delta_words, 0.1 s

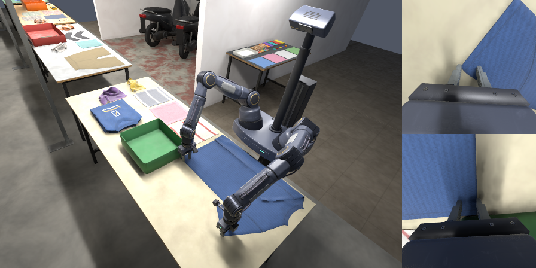R -14 1030 971, 0 100 0, -77 0 -64, 33. L 198 1029 508, 0 100 0, 77 0 64, 35. Base. Camera 1045, 5 64 76, 100 -8 0

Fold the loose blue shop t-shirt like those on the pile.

R down 3 L down 4 tipaway 0
